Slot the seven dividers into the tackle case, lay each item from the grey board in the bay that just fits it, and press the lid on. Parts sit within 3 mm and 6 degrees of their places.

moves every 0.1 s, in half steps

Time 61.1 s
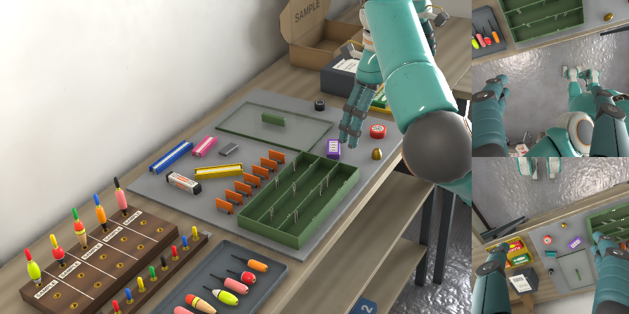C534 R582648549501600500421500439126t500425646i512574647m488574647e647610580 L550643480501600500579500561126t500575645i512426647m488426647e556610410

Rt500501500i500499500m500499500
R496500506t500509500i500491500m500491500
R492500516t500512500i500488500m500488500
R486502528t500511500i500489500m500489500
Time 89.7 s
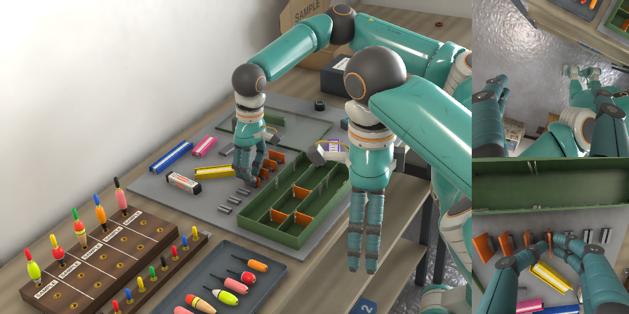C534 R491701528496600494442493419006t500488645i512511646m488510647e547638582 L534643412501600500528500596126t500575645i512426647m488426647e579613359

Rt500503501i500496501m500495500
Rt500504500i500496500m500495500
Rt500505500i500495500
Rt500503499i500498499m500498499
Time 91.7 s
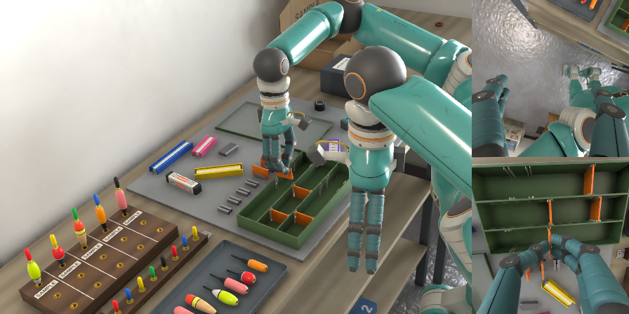C534 R509691520506599487441493420000t500492645i512507646m488506646e552633586 L534643412501600500528500596126t500575645i512426647m488426647e579613359

hold
hold
hold
R500500500500498500500
R500504498498494502500
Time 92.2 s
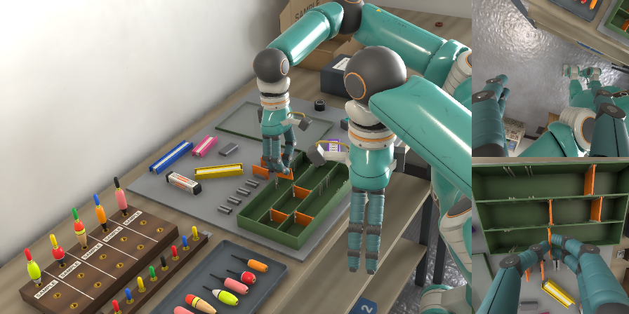C534 R509691520506599487442493419000t500492645i512507646m488506646e552633586 L534643412501600500528500596126t500575645i512426647m488426647e579613359

R500506498498494502500
R500506500
R500506500500498500500
R498506500
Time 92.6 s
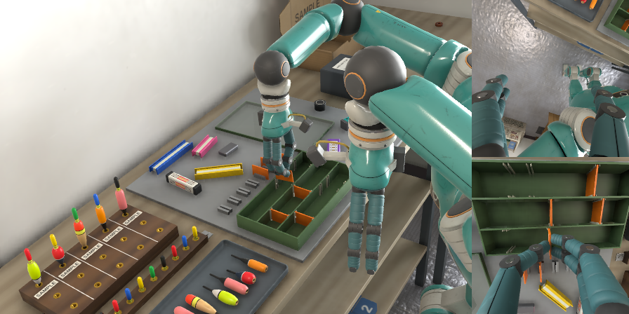C534 R509693519506599486444492417000t500492645i512507646m488506646e552634586 L534643412501600500528500596126t500575645i512426647m488426647e579613359

R498506500
R498506502
R500508500502500504500
R502508498504500508500
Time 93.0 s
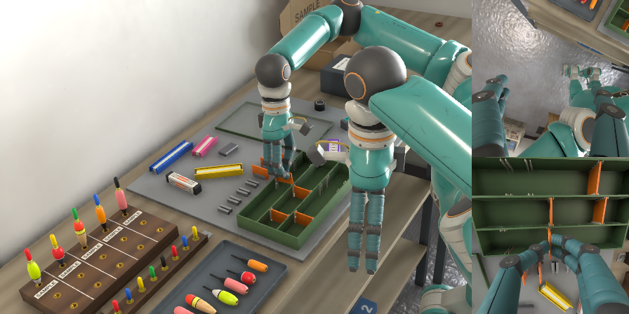C534 R509694519504599487444492417000t500492645i512507646m488506646e552635586 L534643412501600500528500596126t500575645i512426647m488426647e579613359

R504508498506500510500
R504510498506500510500
R504510498506500508500
R502510498506500506500
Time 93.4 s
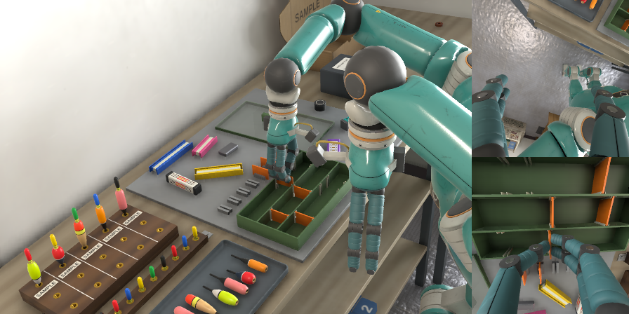C534 R509696519497600492445492417000t500492645i512507646m488506646e552634587 L534643412501600500528500596126t500575645i512426647m488426647e579613359

R500512498504500504500
R500512498
R502512500
R502512500
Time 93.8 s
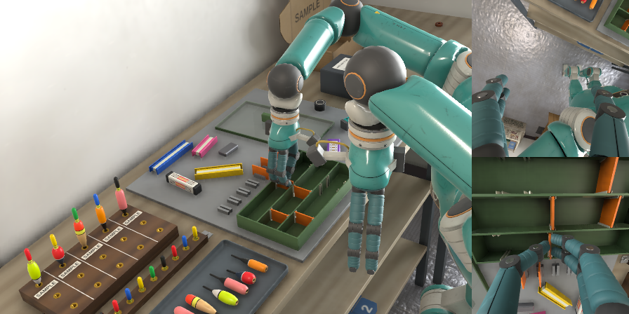C534 R510699519496600493445492417000t500492645i512507646m488506646e551634586 L534643412501600500528500596126t500575645i512426647m488426647e579613359

R500512500
R500508500
R500504500
R500504500
hold
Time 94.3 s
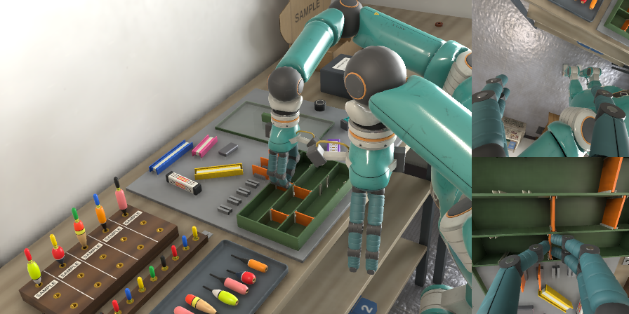C534 R510700519496600493445492417000t500492645i512507646m488506646e551635586 L534643412501600500528500596126t500575645i512426647m488426647e579613359

hold
R500502502t500509496i500493497m500492497
R500500502t500501500i500499500m500499500e502494500
R500498500t500499500i500501500m500501500e502490498
Rt500498500i500502500m500502500e500496498
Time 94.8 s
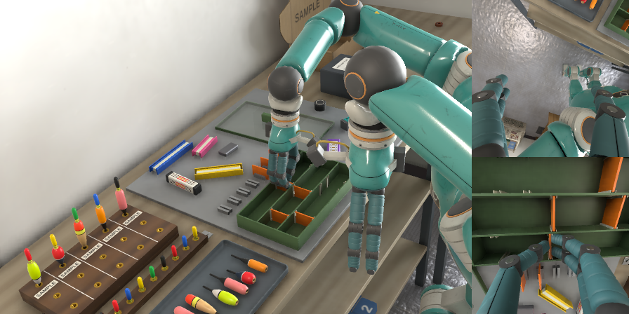C534 R510700519496600493445492417000t500491645i512508647m488508647e551634586 L534643412501600500528500596126t500575645i512426647m488426647e579613359

R500496500t500497499i500503499m500503499
R500488500t500495500i500505500m500506500
R498472500t500495500
R494462506
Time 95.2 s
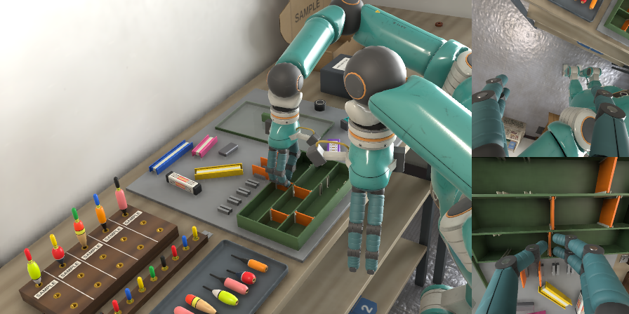C534 R509697519496600493445492417009t500486645i512512646m488512646e552633586 L534643412501600500528500596126t500575645i512426647m488426647e579613359

R472466534502502500500
R450476560502504500500i500501500
R444490568502504500500
R450500562502504500500e504508508
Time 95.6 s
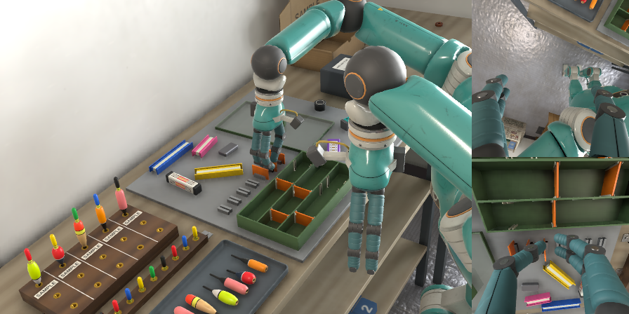C534 R501692530496600494443493418012t500485645i512514646m488514647e553633588 L534643412501600500528500596126t500575645i512426647m488426647e579613359

R470512538e502504504
R488520516
R496516504
R498508500500500500500
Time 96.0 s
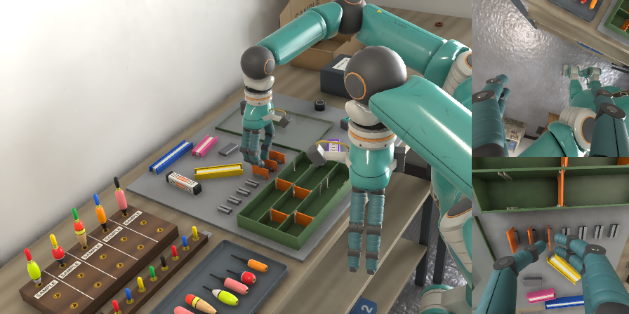C534 R496695535496600494442493419012t500485645i512514646m488514647e554635589 L534643412501600500528500596126t500575645i512426647m488426647e579613359

hold
hold
hold
R500512500
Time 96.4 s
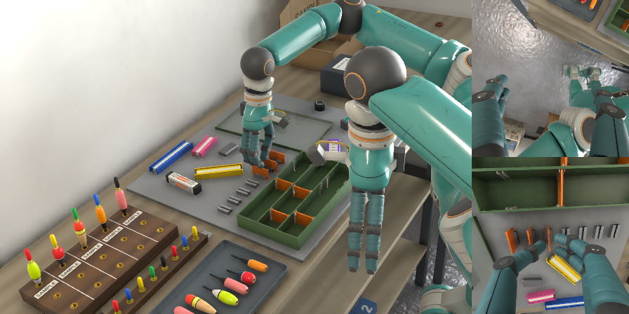C534 R496695535496600494442493419012t500485645i512514646m488514647e553635589 L534643412501600500528500596126t500575645i512426647m488426647e579613359

R500522502500502500500t500502500i500498500m500498500
R500526502t500503499i500497499m500497499
R500522500t500502500i500497500m500497500
R500516498t500504500i500496500m500495500
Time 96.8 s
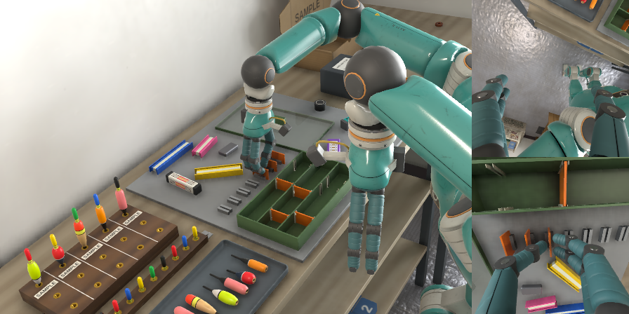C534 R496700535496600494442493419008t500487645i512512646m488512646e553637589 L534643412501600500528500596126t500575645i512426647m488426647e579613359

R500508500t500503501i500496501
Rt500504500i500496500m500495500
Rt500504500i500495500m500495500
Rt500505500i500495500
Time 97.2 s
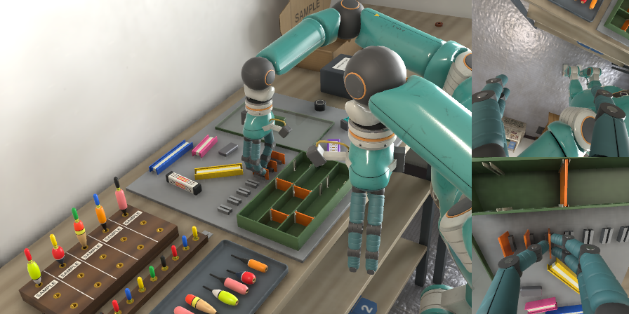C534 R496701535496600494442493419000t500490646i512508647m488507647e553638589 L534643412501600500528500596126t500575645i512426647m488426647e579613359

Rt500505498i500496498m500497498
R500502500t500511495i500492496m500492496
R500502500t500515491i500488493m500488493
Ri500489494m500488494
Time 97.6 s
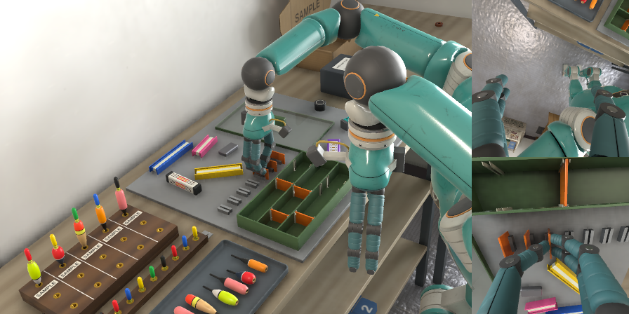C534 R496701535496600494442493419000t500492645i512507646m488507646e553638589 L534643412501600500528500596126t500575645i512426647m488426647e579613359

Rt500515492i500488494m500487494
R500490500i500488495m500488495
R500472500
R514452490498500498500
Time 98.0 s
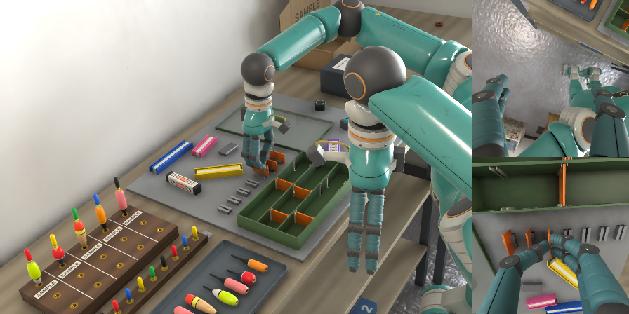C534 R496697535496600494442493419000t500492645i512507646m488507646e553637589 L534643412501600500528500596126t500575645i512426647m488426647e579613359

R538438474496500496500e512464498
R564448456496500494500
R586472442496500494500
R596490437494500492500
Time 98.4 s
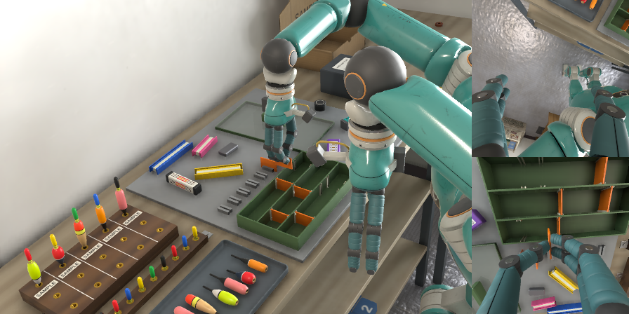C534 R512688524500600491441493419000t500492645i512507646m488507646e556630590 L534643412501600500528500596126t500575645i512426647m488426647e579613359

R596498435494500492500e506484498
R588500441494498492500e502482492
R574500450496498494500
R552506464496500496500
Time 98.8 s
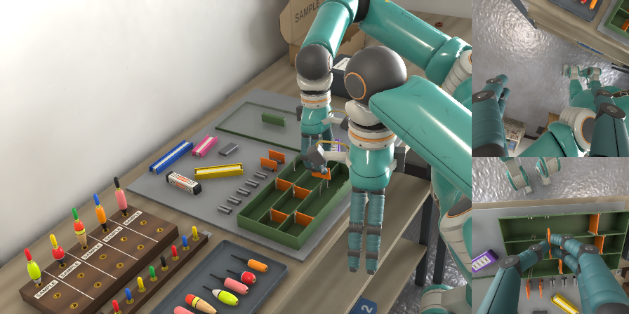C534 R530688513504599489442493419000t500492645i512507646m488507646e557627588 L534643412501600500528500596126t500575645i512426647m488426647e579613359

R528516480496500496500
R512516492
R502510498
hold
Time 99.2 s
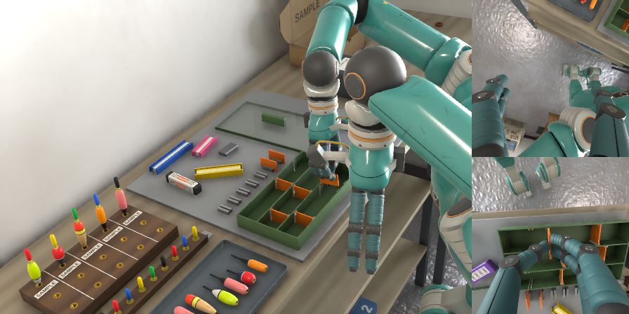C534 R533691511506599487442493419000t500492645i512507646m488507646e556628588 L534643412501600500528500596126t500575645i512426647m488426647e579613359

R500502500
hold
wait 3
R500502502
R500504504498500502500
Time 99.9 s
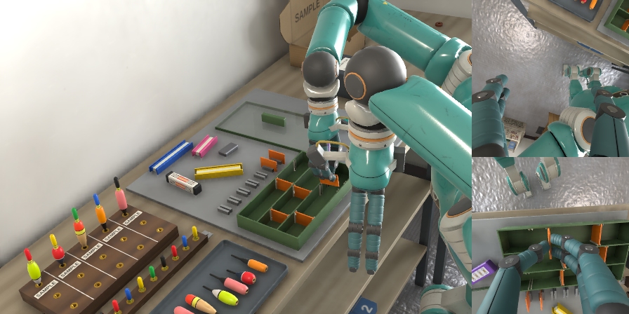C534 R533691511506599487442493419000t500492645i512507646m488507646e556629588 L534643412501600500528500596126t500575645i512426647m488426647e579613359

R500506504
R500508502
R500508500
R500506500
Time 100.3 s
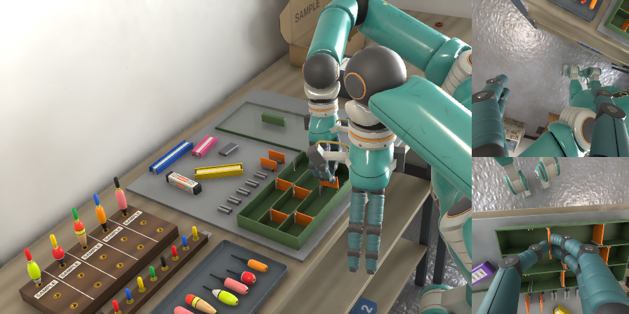C534 R533693511505599486442492419000t500492645i512507646m488507646e556630589 L534643412501600500528500596126t500575645i512426647m488426647e579613359

R498506502
R498506502
R500508500500500504500
R502510498504500508500
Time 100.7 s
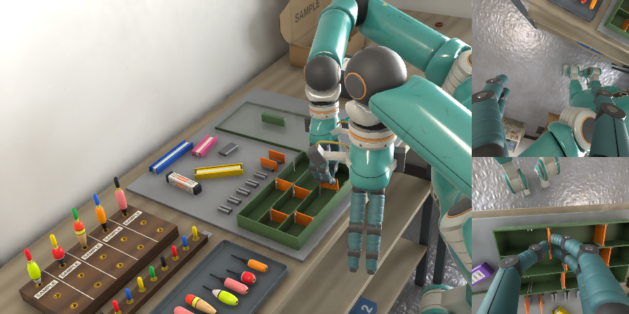C534 R533694511503599487442491419000t500492645i512506646m488507646e556630589 L534643412501600500528500596126t500575645i512426647m488426647e579613359

R502510498506500510500
R502510498508500510500
R502510498506500508500
R502510498504500506500
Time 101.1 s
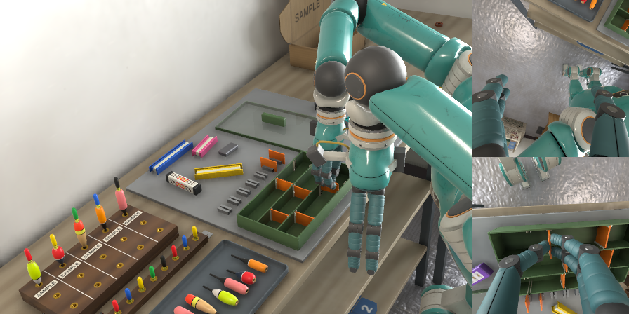C534 R533697511497600491442491419000t500492645i512507646m488507646e555629588 L534643412501600500528500596126t500575645i512426647m488426647e579613359

R502512498504500504500
R502512500
R500512500e498500498
R500512500e500498500
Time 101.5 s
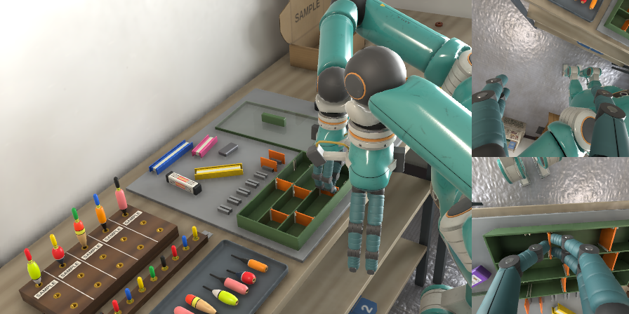C534 R533699511495600493442492419000t500492645i512507646m488507646e554629587 L534643412501600500528500596126t500575645i512426647m488426647e579613359

R500510500
R500508500
R500506500
hold
hold
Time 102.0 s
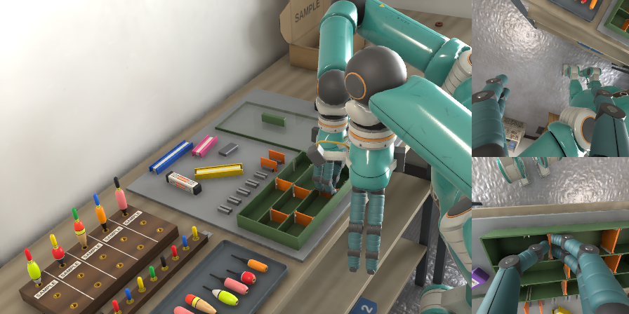C534 R533700511495600493442491419000t500492645i512507646m488507646e554630587 L534643412501600500528500596126t500575645i512426647m488426647e579613359

hold
R500502500t500509497i500493497m500492497
R500500500t500501500i500499500m500499500
Rt500499500i500501500m500501500
R500498500t500498500i500503500m500503500
R500496500t500497499i500504499m500504499
R500490500t500495500i500506500m500506500
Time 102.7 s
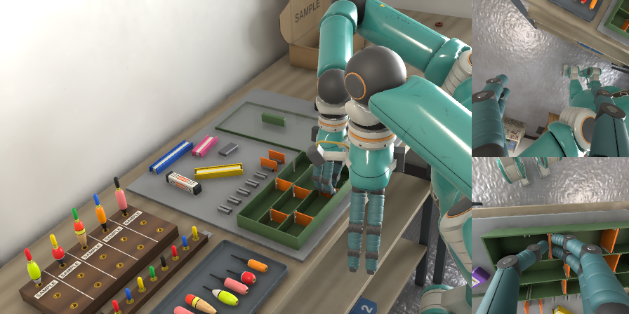C534 R533700511495600493443492419004t500489645i512510646m488510646e554629587 L534643412501600500528500596126t500575645i512426647m488426647e579613359

R500476500
R496464506
R470464530
R442472556502500500500
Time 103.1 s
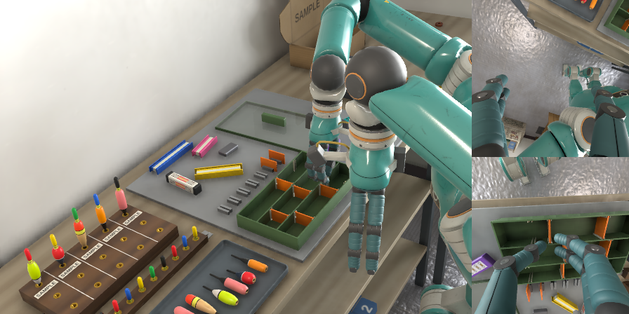C534 R529692515495600493443491419012t500485645i512514647m488514647e557627589 L534643411501600500528500596126t500575645i512426647m488426647e579613359

R426486574
R418496582502502500500e520512526
R418502582e514510518
R422502578502500500500
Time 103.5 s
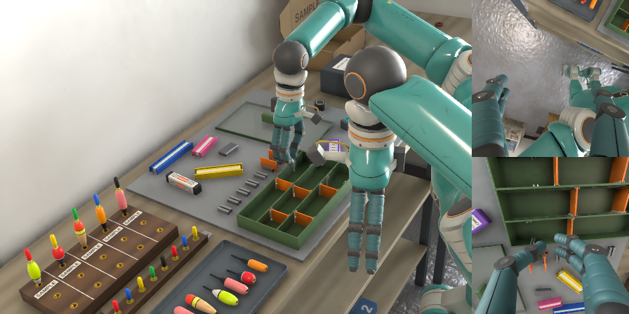C534 R511691532496600493442492419012t500485645i512514647m488514647e561630594 L534643412501600500528500596126t500575645i512426647m488426647e579613359

R434504568
R448504554502500500500
R468512532
R486518512
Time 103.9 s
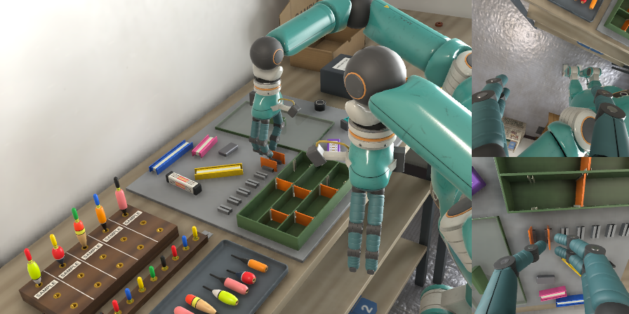C534 R502693542497600494442493419012t500485645i512514647m488514647e560634595 L534643412501600500528500596126t500575645i512426647m488426647e579613359

R496516502
R500508500
hold
R500500500
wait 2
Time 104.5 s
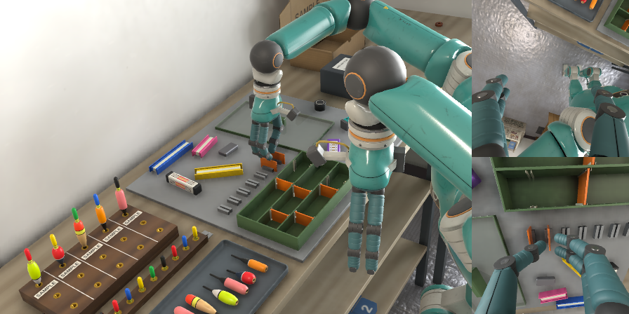C534 R501695542496600494442493419012t500485645i512514647m488514647e560635595 L534643412501600500528500596126t500575645i512426647m488426647e579613359

R500510500
R500520500
R500524502t500504499i500496499m500496499
R500522500t500503500i500496500m500497500
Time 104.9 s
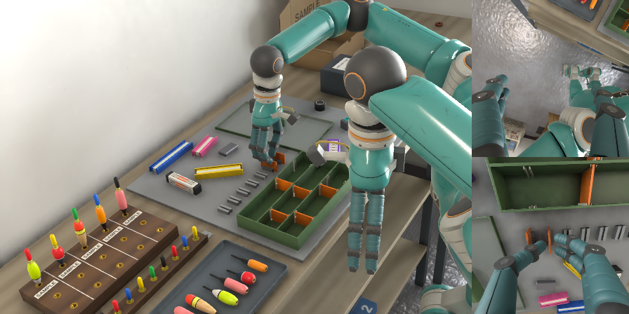C534 R501698542496600494442493419011t500485645i512514647m488514647e559636595 L534643412501600500528500596126t500575645i512426647m488426647e579613359

R502516500t500504500i500495500m500495500
R500508500t500504500i500496500m500496500
R500502500t500504500i500495500m500495500
Rt500504500i500495500m500495500
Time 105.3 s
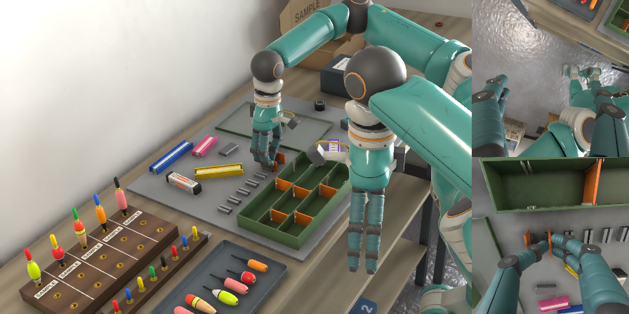C534 R501701542496600494442493419002t500490645i512509647m488509647e559637596 L534643412501600500528500596126t500575645i512426647m488426647e579613359

R500500500t500499500i500495500m500495500
Rt500505498i500496498m500496498
Rt500511494i500493496m500493496
Rt500517491i500490494m500490494
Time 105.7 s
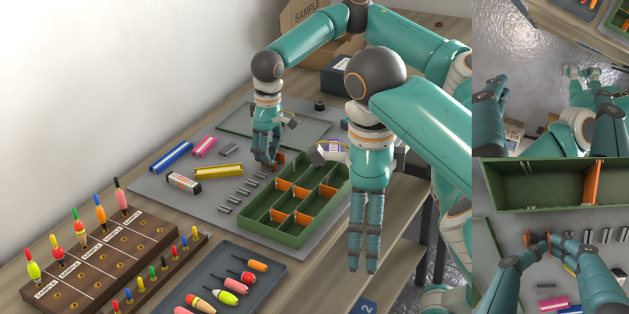C534 R501701542496600494442493419000t500490645i512507647m488507646e559637596 L534643412501600500528500596126t500575645i512426647m488426647e579613359

R500498500t500516492
R500482500i500489495m500489495
R504462498e508476498
R526446482498502498500
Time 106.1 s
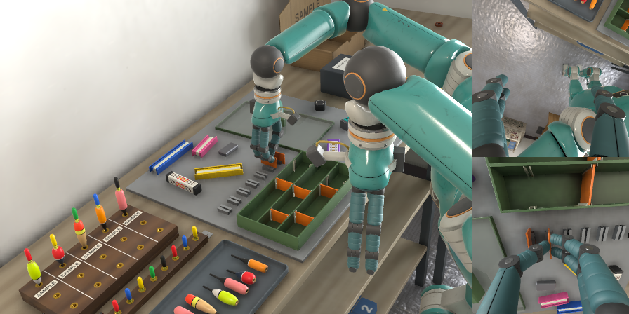C534 R502697542496600494442493419000t500492644i512507646m488507646e560635595 L534643412501600500528500596126t500575645i512426647m488426647e579613359

R552440464496500494500
R576458448496500492500
R592484437496500492500e512480502
R596496433494500492500e510484502
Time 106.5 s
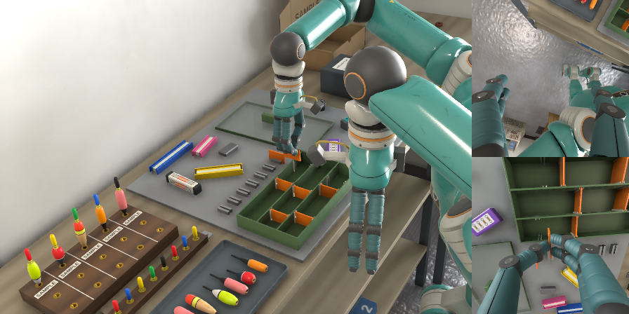C534 R517688532500600492441493419000t500492644i512507646m488507646e563630596 L534643412501600500528500596126t500575645i512426647m488426647e579613359

R592500437494500492500e506484498
R580502446494500494500
R564504456496500494500
R540510472
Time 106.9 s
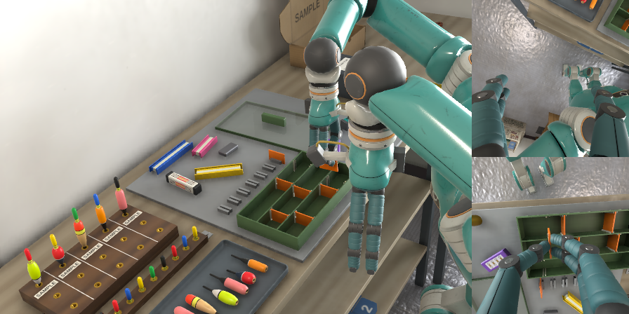C534 R535688520505599489441494420000t500492644i512507646m488507646e563627595 L534643412501600500528500596126t500575645i512426647m488426647e579613359

R518516486498500498500
R506514496
R500508500
hold
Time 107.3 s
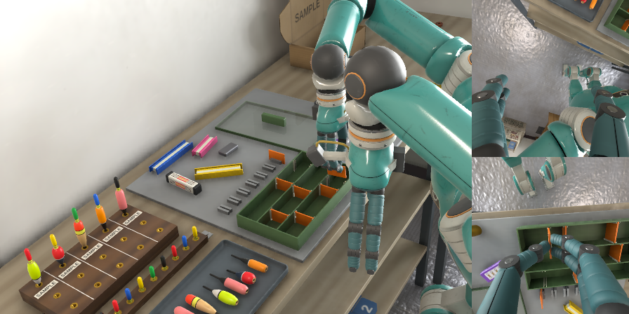C534 R538691518506599488441493420000t500492644i512507646m488507646e562628594 L534643412501600500528500596126t500575645i512426647m488426647e579613359

hold
hold
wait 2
R500502500498498500500
R500502498498496500500
